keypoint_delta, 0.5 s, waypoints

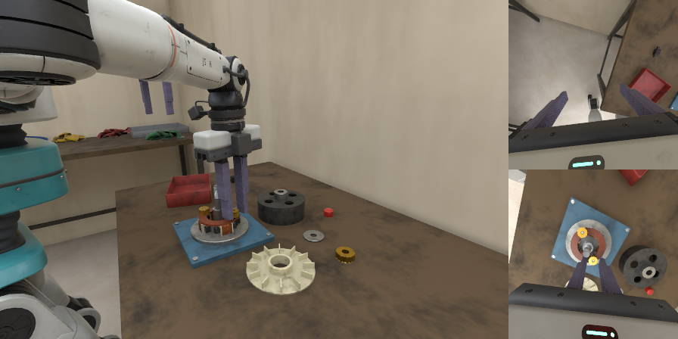R -50 230 484, 1 100 0, 71 -1 71, 29. L -351 53 968, 0 100 0, 78 0 -63, 128. Base. Camera 292, -1 29 96, 100 5 0

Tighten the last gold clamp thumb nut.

R501500503549500489450500513 L500500500 B500500500
